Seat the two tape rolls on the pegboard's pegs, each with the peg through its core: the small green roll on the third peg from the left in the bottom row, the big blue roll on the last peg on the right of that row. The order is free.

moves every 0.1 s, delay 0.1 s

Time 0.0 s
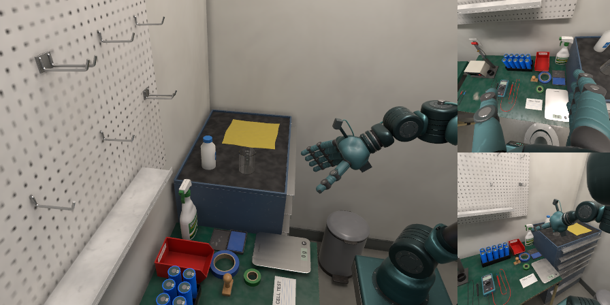C534 R560635424421562498505510599126t500424645i535574647m512574647r488574647l465574647

hold
Ri500503499l500503499
Ri500511495l500511495
Ri500517491l500517491
Ri500519489l500519489
Ri500517489l500517489
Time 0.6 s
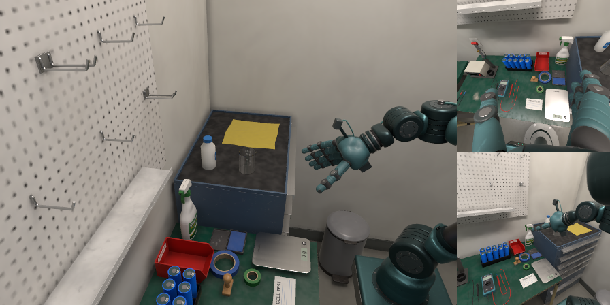C534 R560635424421562498505510599126t500424645i535585641m512574647r488574647l465585641

Ri500512491l500512491
Ri500509493l500509493
hold
hold
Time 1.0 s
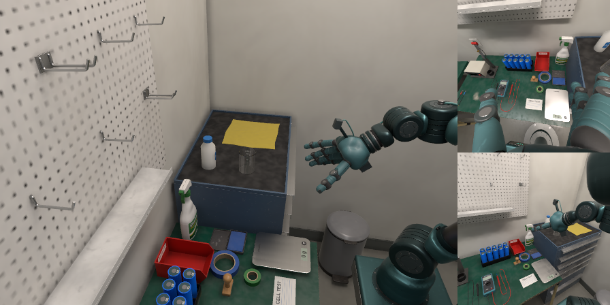C534 R560635424421562498506510599126t500424644i535601630m512574647r488574647l465601630

R500501500t500504500m500496500r500496500
R499502501499501500500t500507500m500493500r500493500
R496505502497502499500t500510500m500490500r500490500
R493510503495504497500t500511500m500490500r500490500
R489516505493506496500t500510499m500490499r500490499
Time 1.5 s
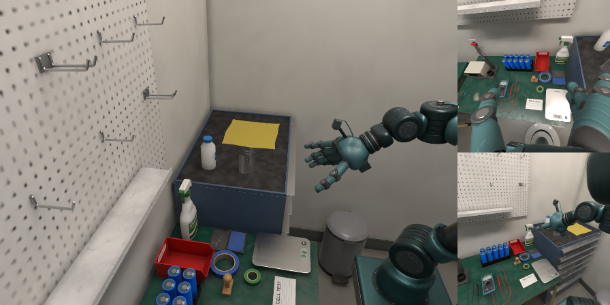C534 R559636424421562498507512599118t500430645i535603629m512567647r488567647l465603629

R486522507491508495500t500508499m500489499r500489499
R483527508489510493500t500506500m500489500r500489500
R480531509488511492500t500506499m500496500r500496500
R478534508488513492500t500507499m500496500r500496500
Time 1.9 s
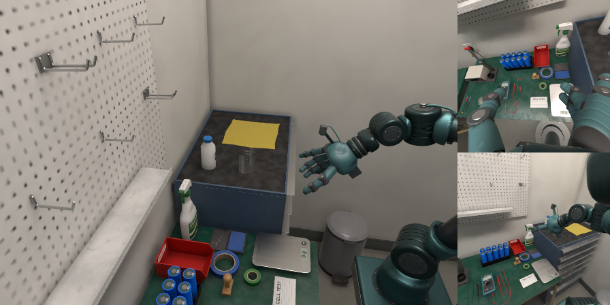C534 R554644427426567498518523596096t500439645i535603629m512553646r488553646l465603629

R478537507489513491500t500506500m500499500r500499500
R478539506490514490500t500504501i500499501m500492500r500492500l500499501
R478541505492514490500t500499500i500499500m500499500r500499500l500499500
R478543503493514489500t500502500
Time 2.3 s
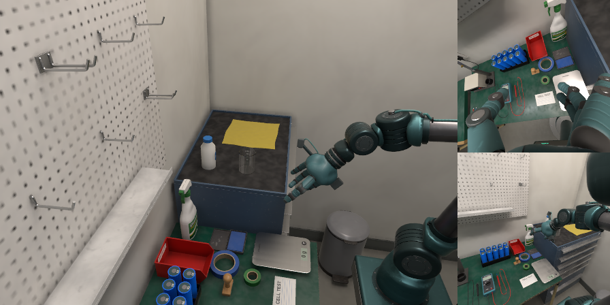C534 R545659430435576499538534586087t500445645i535603629m512550647r488550647l465603629

R478545502495515489500t500503500m500500501r500500501
R479546501496515489500t500504499i500504496m500501500r500501500l500504496
R479548499498515489500i500504496l500504496
R480549498500515489500i500504496l500504496
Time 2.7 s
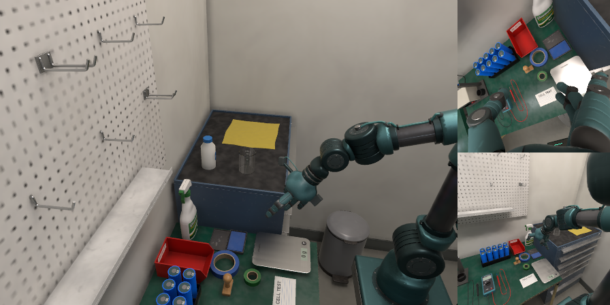C534 R536677431448585505560532573084t500446645i535598633m512548647r488548647l465598633

R480550497502516489500t500501500i500504496l500504496
R481551496505515490500i500504496l500504496
R482552494507515491500i500504496l500504496
R483552493509514492500
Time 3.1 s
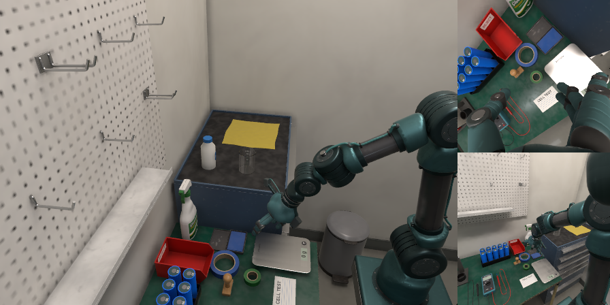C534 R529698430464592516578520559083t500448644i535598633m512549647r488549647l465598633

R484551492511513493500
R486549492513512495500
R487547492515511497500i500504496l500504496
R489541492515509499500
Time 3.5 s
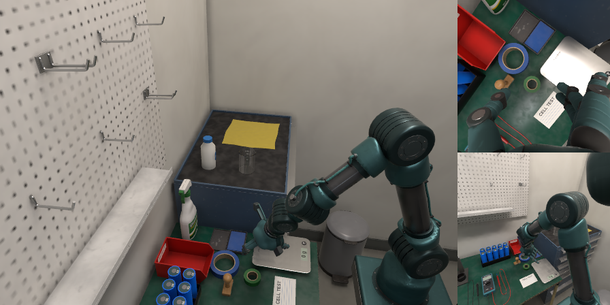C534 R522719427478591535590504544083t500448644i535598633m512549647r488549647l465598633

R491535492513507499500
R493526495510505500500
R496517497507503500500i500504496l500504496
R498510498
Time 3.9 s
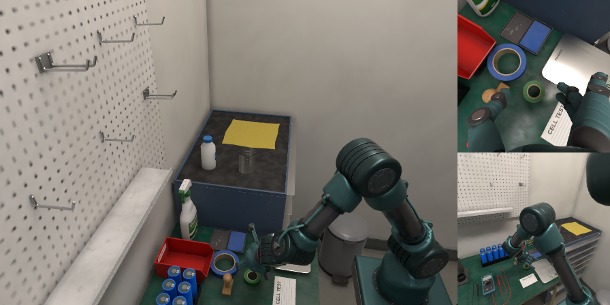C534 R519733425484583553594496535083t500448644i535598633m512549647r488549647l465598633

R499504499502501500500
hold
Ri500504496l500504496
hold
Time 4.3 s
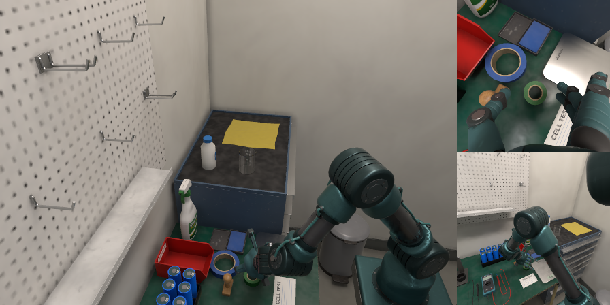C534 R518736424485581557594495533083t500448644i535598634m512549647r488549647l465598634

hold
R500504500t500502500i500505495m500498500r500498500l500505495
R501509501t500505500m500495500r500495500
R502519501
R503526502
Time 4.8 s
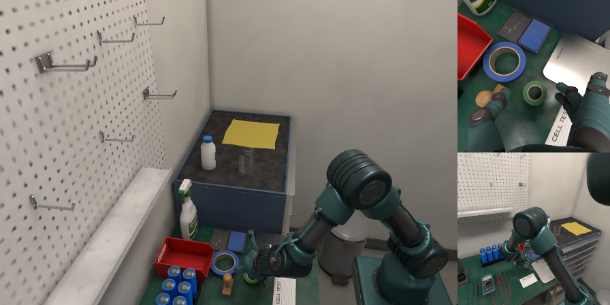C534 R518738424485581557594495533078t500450644i535598634m512547647r488546647l465598634

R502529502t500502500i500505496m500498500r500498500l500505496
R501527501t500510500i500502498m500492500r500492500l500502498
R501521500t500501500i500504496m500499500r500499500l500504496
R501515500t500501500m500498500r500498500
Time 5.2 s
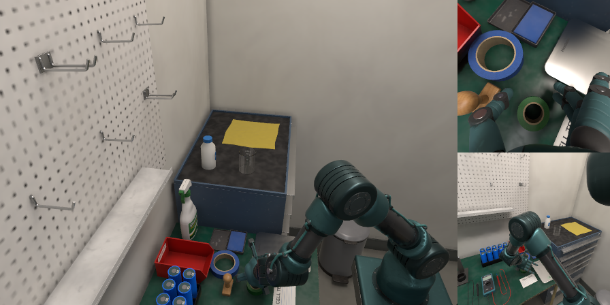C534 R519749425485581557594495533069t500455644i535599633m512541647r488541647l465599633

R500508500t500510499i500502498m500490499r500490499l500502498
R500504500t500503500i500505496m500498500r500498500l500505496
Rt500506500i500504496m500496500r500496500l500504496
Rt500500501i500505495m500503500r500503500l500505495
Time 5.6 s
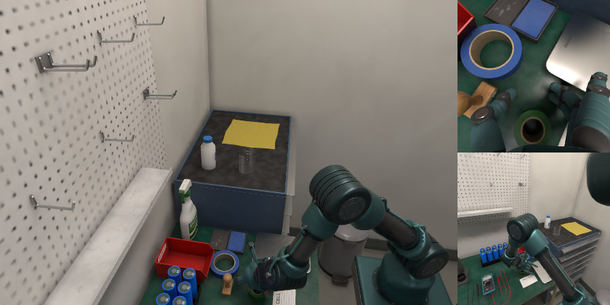C534 R519752425485581557594495533059t500459644i535598633m512536646r488536646l465598633

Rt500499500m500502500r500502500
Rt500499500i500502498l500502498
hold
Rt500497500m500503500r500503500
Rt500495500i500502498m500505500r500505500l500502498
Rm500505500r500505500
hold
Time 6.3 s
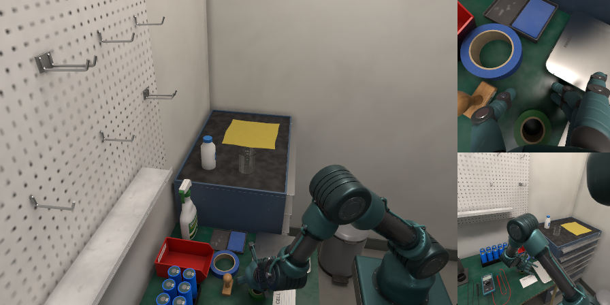C534 R519752425485581557594495533063t500458645i535597634m512540646r488540646l465597634

hold
hold
R500499499500499500500
R501499497
R502499493500498500500
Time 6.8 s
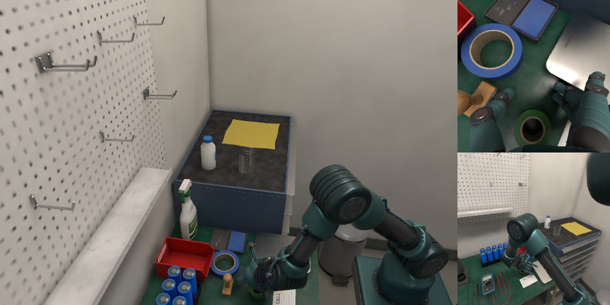C534 R519752425485581557594495533071t500455645i535595635m512544646r488543646l465595635

R504500488500496500500
R504500485500495500500
R505500484500495500500
R505500484500495500500
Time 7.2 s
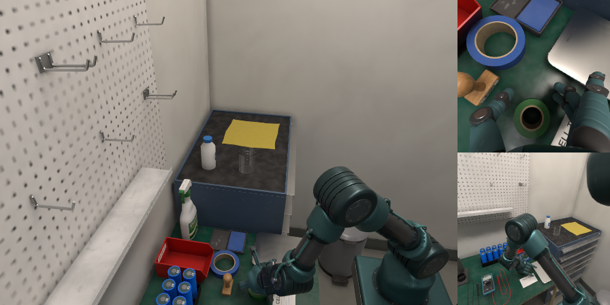C534 R521752420482581556592495538071t500455645i535595635m512544646r488544646l465595635

R505500483500494500500
R504500484500494500500
R504501486500495500500
R503501490t500503500i500507494m500496500r500496500l500507494
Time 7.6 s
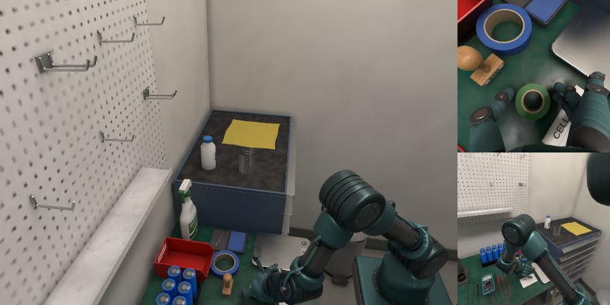C534 R522752414478581555589495545071t500455645i535595635m512544646r488544646l465595635

R502501495500499500500m500497500r500497500
Rt500512499i500504496m500491500r500491500l500504496
R500500499t500502500i500505496m500498500r500498500l500505496
Rt500506500i500503497m500495500r500495500l500503497
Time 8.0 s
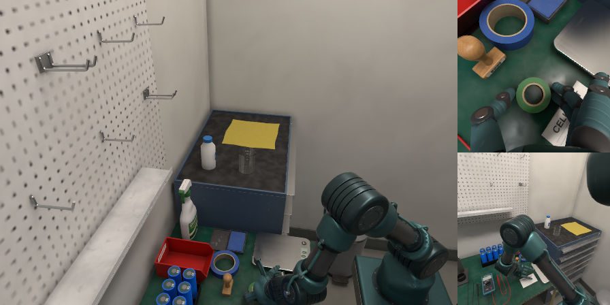C534 R523752411476581554588495547065t500457644i535599633m512540646r488540646l465599633

Rt500499500i500503498m500501500r500501500l500503498
Ri500504496r500501500l500504496
Rt500502500i500504497m500498500r500500501l500504497
Rt500505500m500495500r500499500
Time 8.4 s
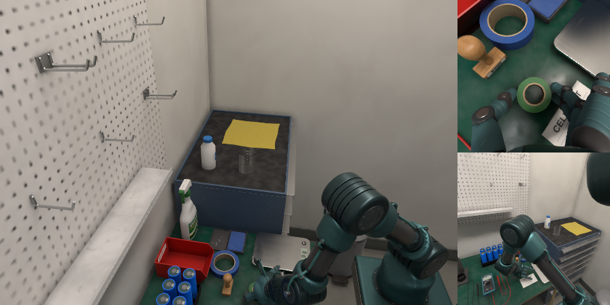C534 R523752411476581554588495547060t500460644i535601631m512538646r488538647l465601631

Rr500499500
Rt500501500m500495500
Rt500504499r500496499
Rt500514497i500499501m500490498r500487498l500499501
Rt500525494i500496504m500482496r500480496l500496504
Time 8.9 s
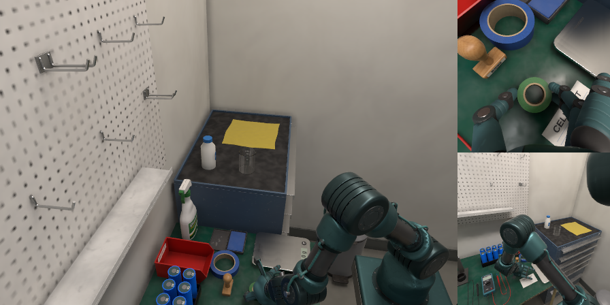C534 R523752411476581554588495547056t500462645i535601630m512534647r488538647l465601630

Rt500527492i500493506m500480495r500478495l500493506
Rt500528492i500492506r500475495l500492506
R500500500i500494505m500482496l500494505
R500498500i500494504r500474494l500494504
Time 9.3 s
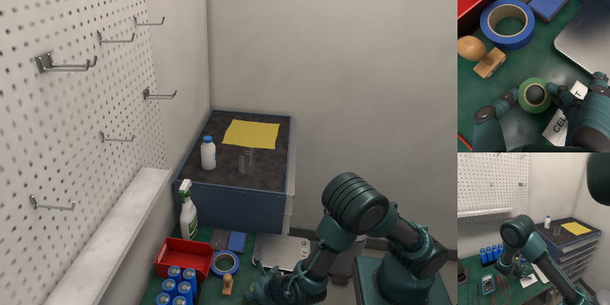C534 R523752411476581554588494547050t500465644i535595635m512530646r488537646l465595635

R500492500i500494504l500494504
R500484500500499501500t500525493r500474494
R498473500500498502500t500524493i500495503m500482495r500475494l500495503
R496464499500497503500
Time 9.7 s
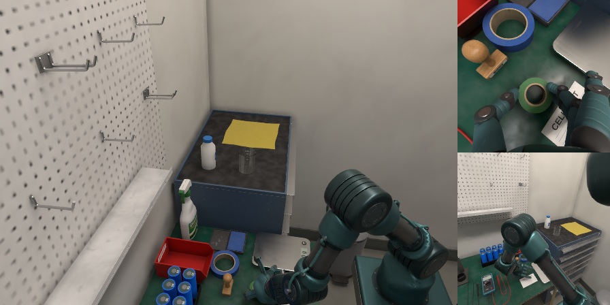C534 R523749411476581554588495547050t500466644i535589640m512530646r488537647l465589640

R492454498500495505500t500523494i500497502m500483496l500496502
R488449497500492507500i500497502r500476495l500497502
R483447497501490510500l500497502
R480447497501488512500i500499500l500497501
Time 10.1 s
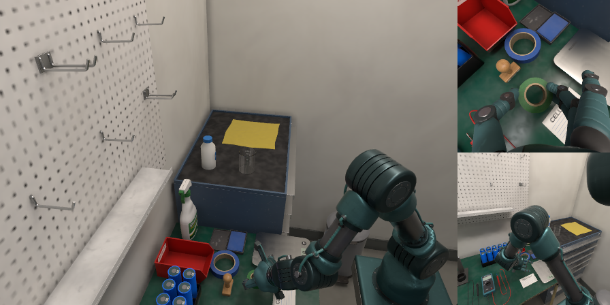C534 R520731410467579551584501554050t500466644i535585642m512530647r488537647l465585642

R478447496502486514500i500501499m500484495l500499500
R478447496503486515500
R478447495504487516500t500522494i500498501l500497501
R478448495505487515500
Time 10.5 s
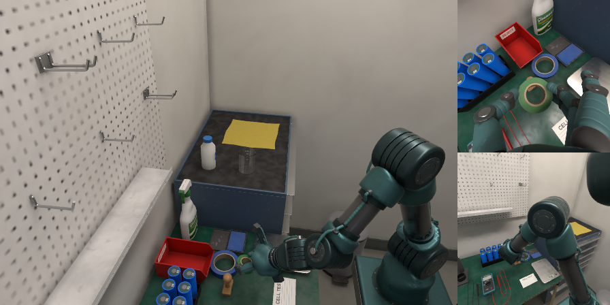C534 R511710408444569545572514568050t500466644i535584642m512530647r488537647l465582643

R477449495506488515500
R477448496507488516500
R477449495507489517500
R477449495508490517500
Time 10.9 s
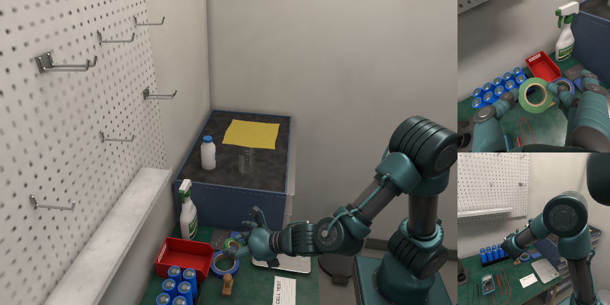C534 R501688406424552538555522581050t500466644i535582644m512530646r488537647l465579644

R477450495509491516500
R477450496509492516500
R477450496510492517500
R477450495510493517500
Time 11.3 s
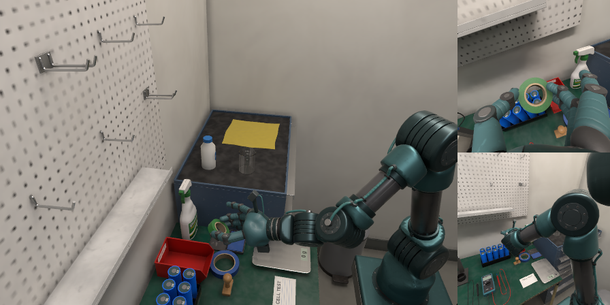C534 R491667404410529532539522590050t500466644i535582644m512530646r488537647l465579644

R477450495511494517500
R477451496511495517500
R477452496511496517500
R477452495512497517500
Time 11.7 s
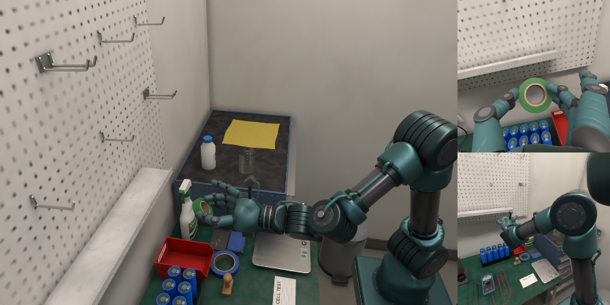C534 R482646402403503526526516595050t500466644i535582644m512530646r488537647l465579644

R477453495512497517500
R477453496512498518500
R478453496512499518500
R477454495512500517500
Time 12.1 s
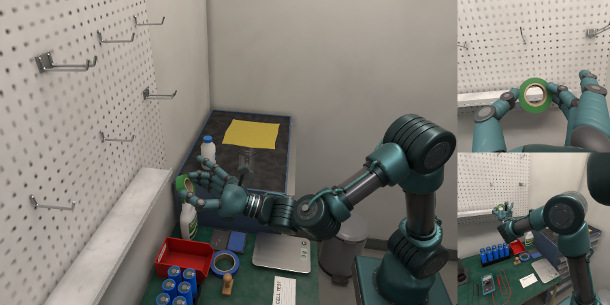C534 R473626400405476520519506598050t500466644i535582644m512530646r488537647l465579644

R477454496511501517500
R477455496511501517500
R480460497510502515500
R483466497509502513500
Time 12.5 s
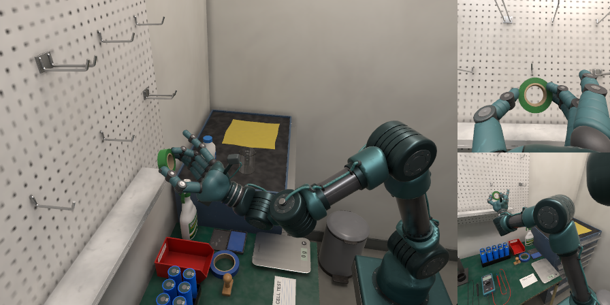C534 R463606398414452515520495598050t500466644i535582644m512530646r488537647l465579644

R488475497507501510500
R492484499504500506500
R496491500502500503500
hold
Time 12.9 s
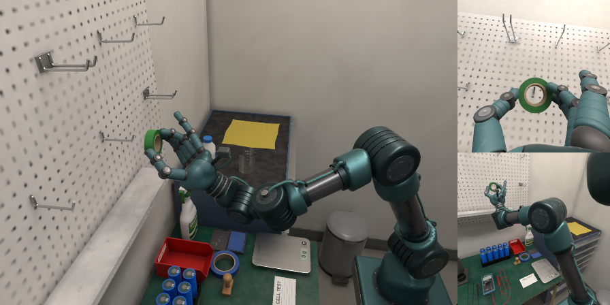C534 R459596397422439512524489597050t500466644i535582644m512530646r488537647l465579644

hold
hold
R497499500
R493498501
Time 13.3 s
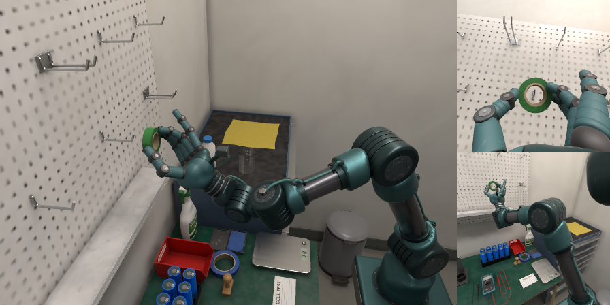C534 R458594397423438511524488596050t500466644i535582644m512530646r488537647l465579644

R487496502
R482495503
R480496503
R480499504
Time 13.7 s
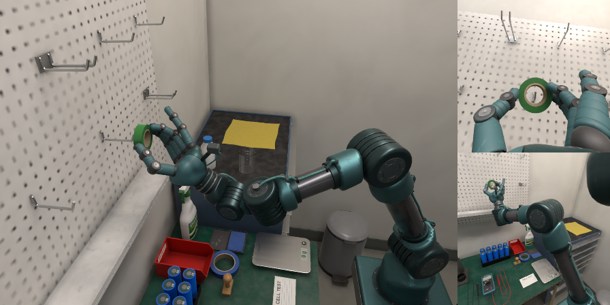C534 R452593397423438511524488596050t500466644i535582644m512530646r488537647l465579644

R482500503
R483502504
R484505503
R486508503
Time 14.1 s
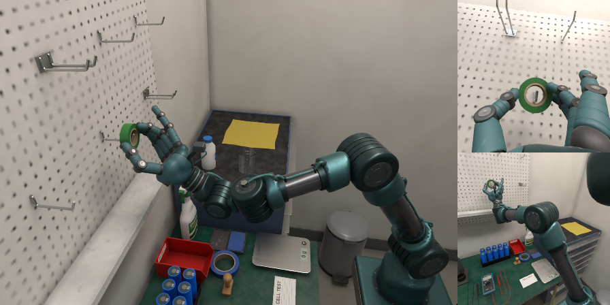C534 R444593399423438511524488596050t500466644i535582644m512530646r488537647l465579644

R488510502
R489510502
R492509502
R495507501
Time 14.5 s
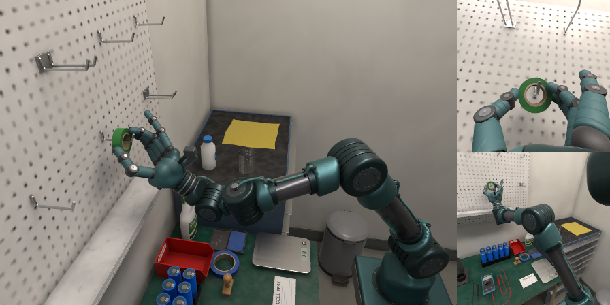C534 R440596399422438511524488596050t500466644i535582644m512530646r488537647l465579644

R498504501
hold
R500501500
hold
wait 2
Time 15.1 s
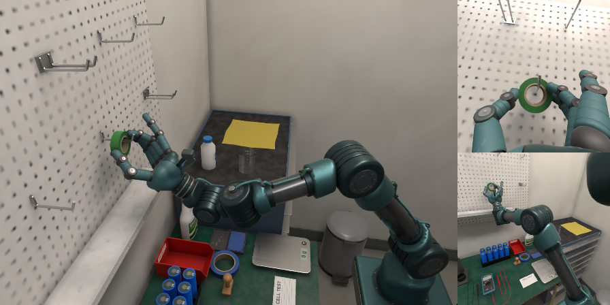C534 R439599400422438511524488596050t500466644i535582644m512530646r488537647l465579644

Rt500511498m500491498r500488498
R501500500t500499500m500499500r500499500
Rm500501500r500501500
R501500500
Rt500499500m500502500r500501500
Rm500502500
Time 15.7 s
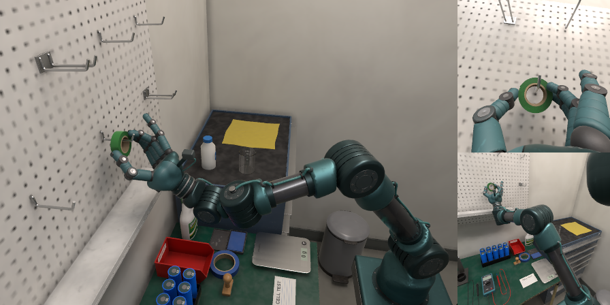C534 R439599400422438511524488596053t500464644i535582644m512531647r488540647l465579644

Rt500495500i500501499m500506500r500504500l500502499
Rt500490500i500511493m500511500r500508500l500512493
R501500500t500488500i500513492m500514500r500511500l500514492
R504500499t500500501i500519487m500501500r500496500l500521486
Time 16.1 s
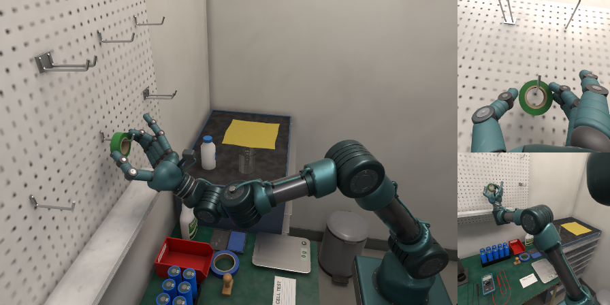C534 R439599400422438511524488596057t500462644i535582644m512534647r488542647l465580644

R509500498m500496500
R516502497t500508500m500492500r500489500
R524506498500501498500t500510500i500503497m500491500r500490500
R529513499501502495500t500510500m500495500r500490500
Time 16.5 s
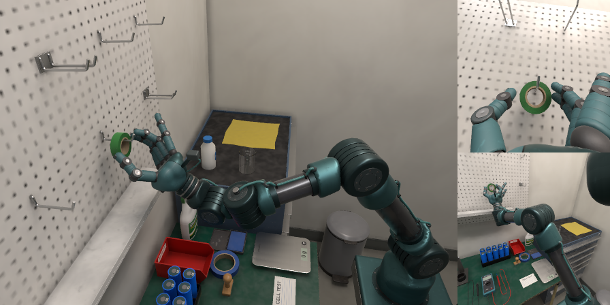C534 R441599399422438511524488596063t500459645i535601631m512538647r488541647l465601631

R531523502501504491500t500505500m500495500r500495500
R531532506501505488500t500505500m500495500r500494500
R529540509500505484500t500504499m500496499r500496499
R527545513501506482500t500501500m500499500r500499500
